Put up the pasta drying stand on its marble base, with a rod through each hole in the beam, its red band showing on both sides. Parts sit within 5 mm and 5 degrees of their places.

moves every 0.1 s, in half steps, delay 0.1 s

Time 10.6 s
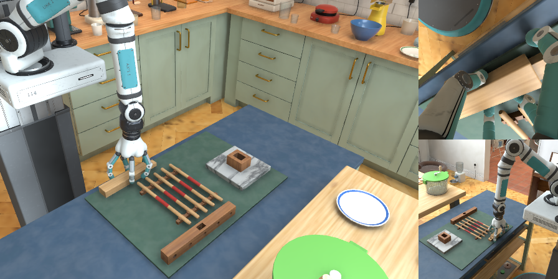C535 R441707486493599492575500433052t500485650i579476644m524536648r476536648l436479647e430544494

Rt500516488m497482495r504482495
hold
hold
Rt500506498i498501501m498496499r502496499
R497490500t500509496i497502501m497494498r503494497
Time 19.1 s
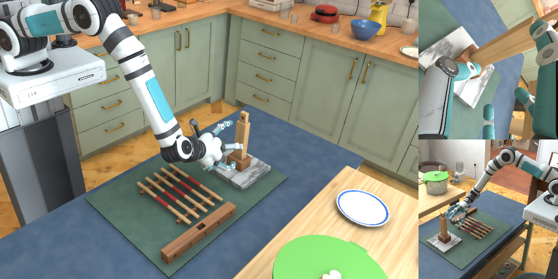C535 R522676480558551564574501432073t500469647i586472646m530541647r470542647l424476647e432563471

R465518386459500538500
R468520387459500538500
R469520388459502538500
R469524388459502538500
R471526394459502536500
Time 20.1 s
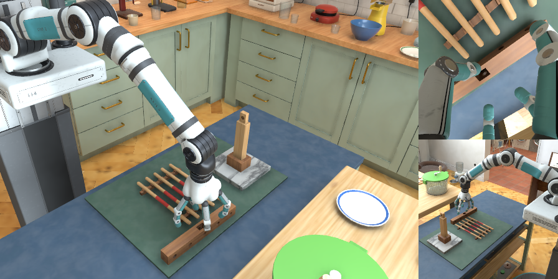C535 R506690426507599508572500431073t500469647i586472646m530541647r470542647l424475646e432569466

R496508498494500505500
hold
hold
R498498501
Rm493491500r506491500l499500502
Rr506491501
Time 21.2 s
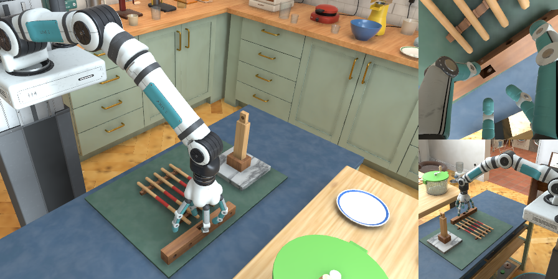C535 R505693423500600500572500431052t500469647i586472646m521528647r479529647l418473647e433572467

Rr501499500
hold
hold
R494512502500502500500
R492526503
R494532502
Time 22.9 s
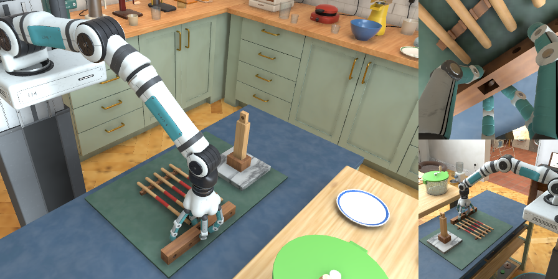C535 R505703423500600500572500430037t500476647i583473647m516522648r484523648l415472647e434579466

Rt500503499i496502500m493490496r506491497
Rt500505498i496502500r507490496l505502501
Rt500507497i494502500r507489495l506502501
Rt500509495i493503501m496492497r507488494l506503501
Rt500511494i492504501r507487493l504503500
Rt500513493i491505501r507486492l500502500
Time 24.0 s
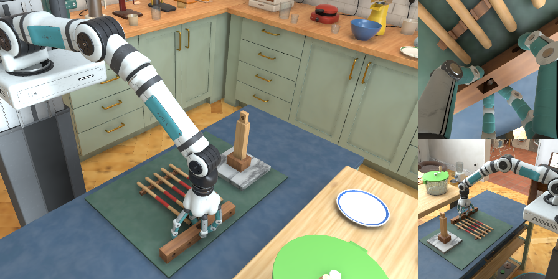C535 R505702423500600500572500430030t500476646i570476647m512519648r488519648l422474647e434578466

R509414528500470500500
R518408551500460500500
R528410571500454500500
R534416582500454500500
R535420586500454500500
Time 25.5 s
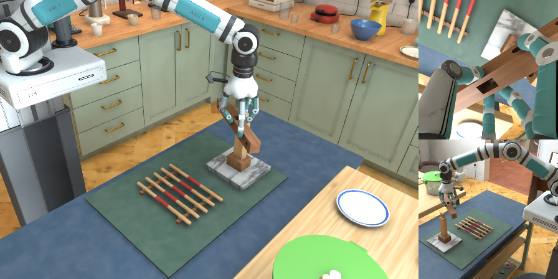C535 R531642485499600500592501539030t500477646i569476647m512520648r488519648l422474647e435548500

R526470571502456499500
R519490556502458499500
R511508532500470500500
R504514512500484500500
R497510502
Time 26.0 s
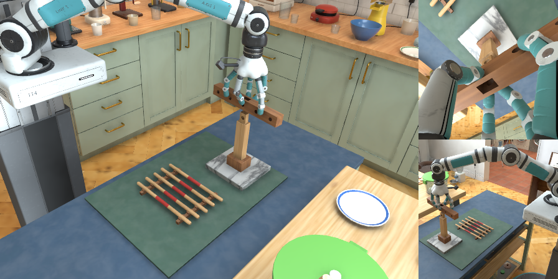C535 R538637503500600500570501571030t500477646i569476647m512520648r488519648l422474647e438553508

hold
hold
hold
R494504499505498496500
R494510499505496494500
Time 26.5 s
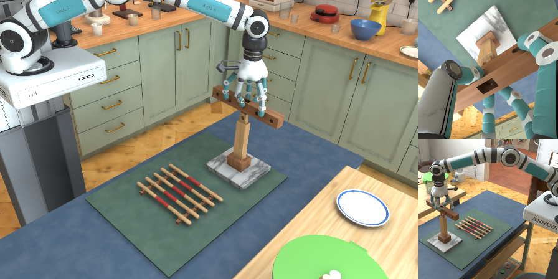C535 R538638503499600500569501573030t500477646i569476647m512520648r488519648l422474647e438554508

R493510498504496495500
R496508501
R497508500
R496508501
R496506501
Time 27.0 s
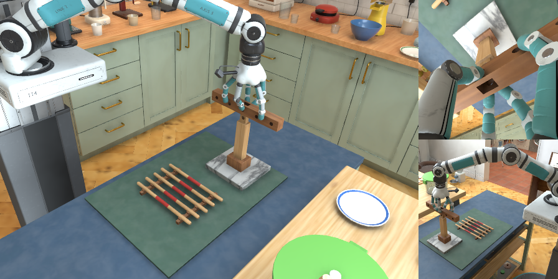C535 R538642503503600503567496574030t500477646i569476647m512520648r488519648l422474647e438552507

hold
hold
hold
R497506500
R497518500
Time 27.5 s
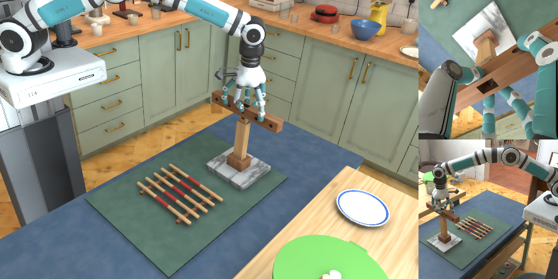C535 R538643503503600503567496574030t500477646i569476647m512520648r488519648l422474647e438552507

R497526500
R497524500
R494518499
R494510499
R497504500
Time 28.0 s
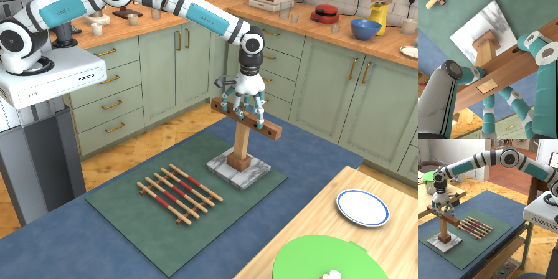C535 R538650503503600503567496574030t500477646i569477647m512520648r488519648l422474647e439555507

Rt500502501i497503499r500495498
Ri498504499r501493497
R496502501t500504502i499504498r501491496
R496502501t500502499i523496496m502499498r500499499l472493488
Rt500499497i551485476m505502498r497503499l460489477
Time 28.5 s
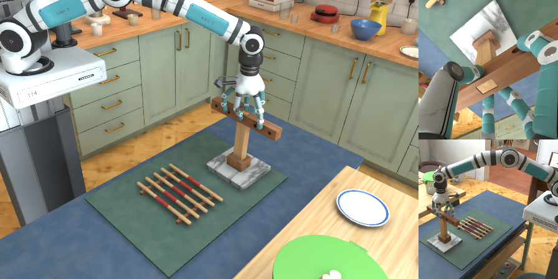C535 R538650503503600503567496574031t500475649i569476646m511519648r487519647l421472647e439555507

Rt500495496i548486475m508506498r495507499l463490474
Rt500492497i522492486m509508499r493509499l486495488
Rm506506500r495506500l501500500
Rt500497501i496501503m501503501r498502501l502500502
Ri497501503m499500501
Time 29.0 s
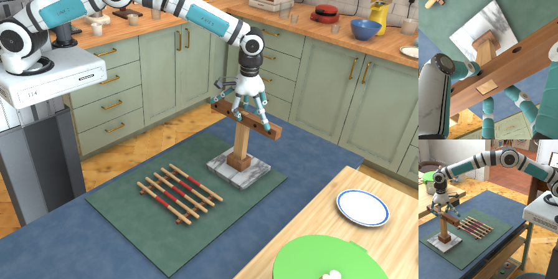C535 R538651503503600503567496574051t500467645i615463627m521526646r481527646l387463629e439555507

Rt500501501r501499500
Rm499499500l500500499
hold
hold
hold
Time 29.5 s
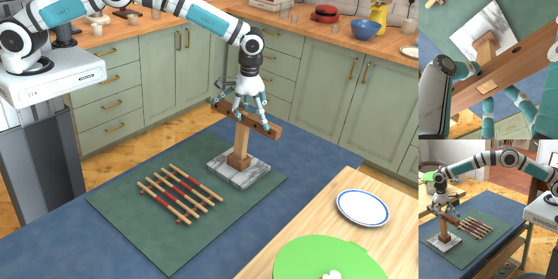C535 R538651503503600503567496574049t500468646i613464629m519526647r481526647l390464632e439555507

Rl498499498
Rl498499498
R497496500
R496484498l496499496
R494468499
R494456499
R497450500l497499498
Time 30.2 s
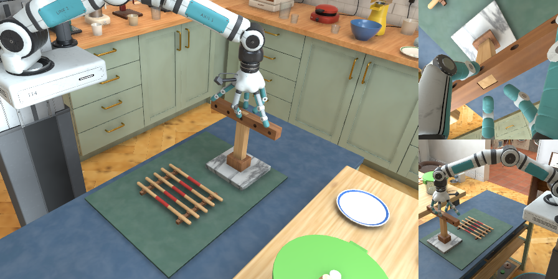C535 R538646503503600503567496574049t500468646i613464629m519526647r481526646l391464633e439554507

R497458500
R496474498l496499497
R494488499
R497494500
hold
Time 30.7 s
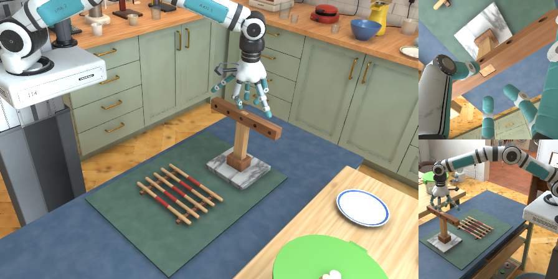C535 R538639503503600503567496574049t500468646i613464629m519526647r481526646l387463629e437551507

hold
B499500500
B492497500
B483492500
R490494503500500500500 B479489500
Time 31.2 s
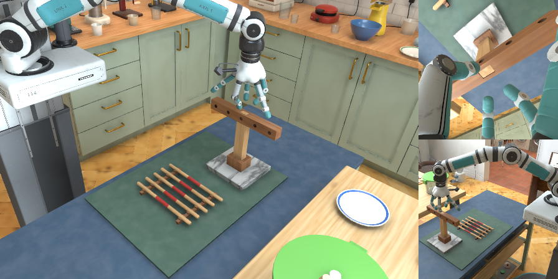C535 R536640503502600503567496574049t500468646i613464629m519526647r481526646l388464630e436551508

B485492500
hold
hold
hold
hold
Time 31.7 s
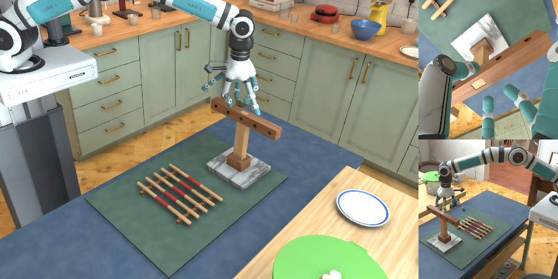C535 R530639505502600503567497574049t500468646i613464629m519526647r481526646l388464630e429552509

hold
R493492500
hold
hold
R486506491t500501500m498498500r501499500
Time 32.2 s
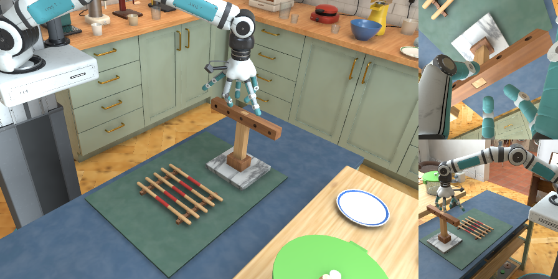C535 R530639505502600503567496574049t500468646i613464629m519526647r481526646l388464630e429551509

R470516483t500505500m496495500r503496500
R450528470t500508500m495493500r505493500
R435540456499500498500t500510500m494492500r506491500
R422550449t500505500m497495500r503496500
R415558446t500505500m497496500r503496500
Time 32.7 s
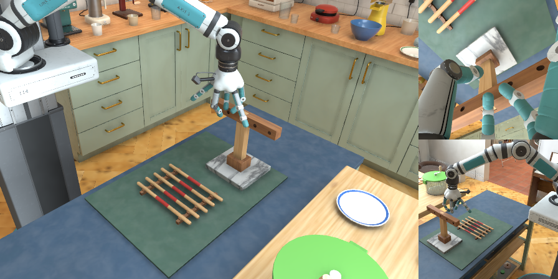C535 R519647497503600503567496574031t500477646i613464629m514519647r486519647l388464630e425544507

R415562446497500500500t500503499m498497499r502497499l499500499
R416564448t500511495i497501503m494491495r506491495l501500501
R416566448497500500500t500501500i500500499m499499500r501498500l499500499
R416566448t500503498i499500501m497497498r502497498l500500499
R416566451497500500500t500496503i501499499m502503502r498503502l498499498
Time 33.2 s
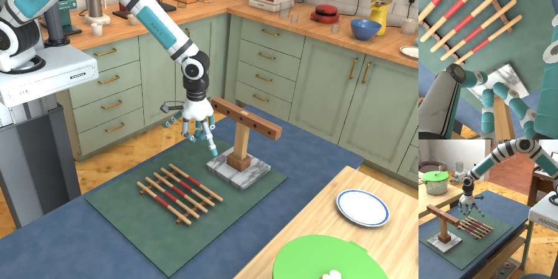C535 R496666482504600501567497575017t500484645i611464631m510513645r490513645l389464631e418537500

R416568451t500501500i502499498m499499500r501499500l498499498
R416570451496500498500t500506497i499500501m497495497r504495497l501500500
R418568451494502499500t500499501i501500499m501502501r499502501l498500498
R424564455r498503502
R430560460496500498500t500495503
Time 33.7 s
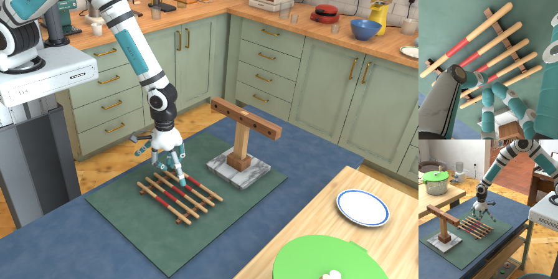C535 R474685468504600498567499574015t500485645i611464631m509512645r491512645l389464631e416538491

R443554468496500498500i502499498m502502501
R458544477
R475534486497500500500
R488524494i501500499
hold
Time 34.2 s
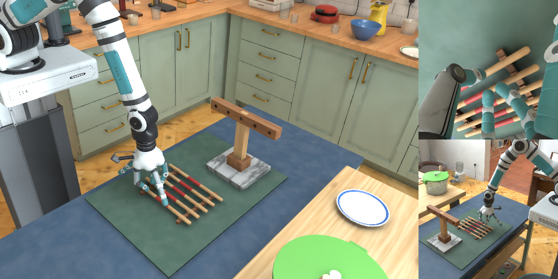C535 R462698461505600496567500574022t500481647i613463629m511515647r489515646l387464629e418544483

R499500498
hold
hold
Ri502499498
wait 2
R497500500i501500499
hold
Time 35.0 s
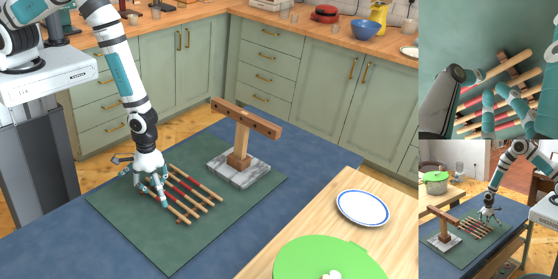C535 R462699461505600495567500574022t500481647i613463629m511515647r489515646l387464629e418545483

hold
hold
R490496487
R481496474
R473494460
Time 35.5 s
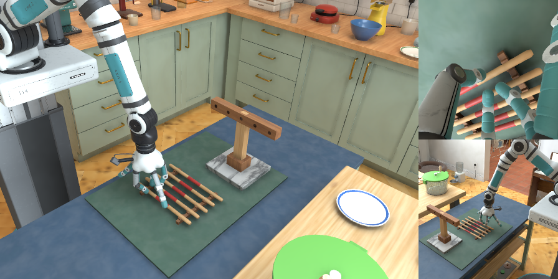C535 R462699460505600495567500574022t500481647i611464631m511515647r489515646l387464629e418545482

R468494454
R470500457
R476508465498502501500
R484522479
R492536493500500500500
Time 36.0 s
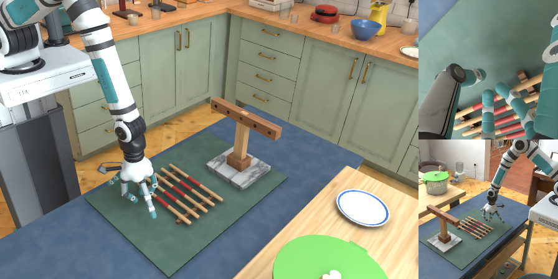C535 R455700449505600495567500574022t500481647i611464631m511515647r489515646l387464629e414545475

R497536500
R498526501
R498516501
R497510500
R497506500
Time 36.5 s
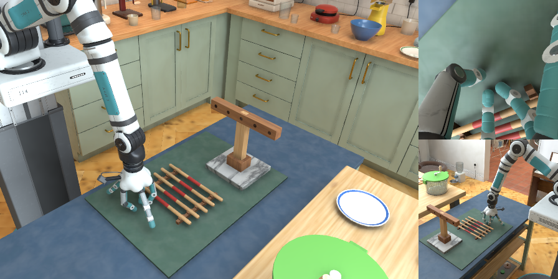C535 R454708448505600495567500574022t500481647i611464631m511515646r489515646l387464629e417551472

hold
hold
R497490500m500501501
R497472500
R498454501
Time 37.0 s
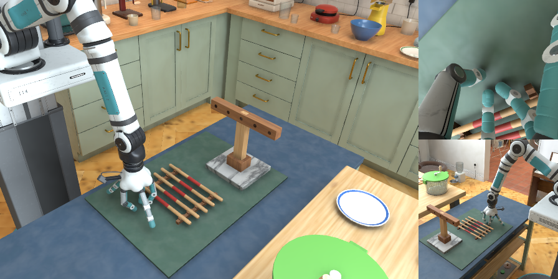C535 R454707448505600495567500574022t500481647i611464631m511516647r489515646l387464629e417551473

R499450506
R510466523
R522486539
R528498547
R526500545
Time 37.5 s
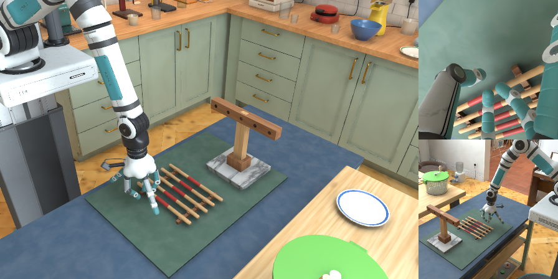C535 R458699454505600495567500574022t500481647i611464631m511516647r489515646l387464629e415544478

R519498536
R511498522
R504498509
R500498503
hold
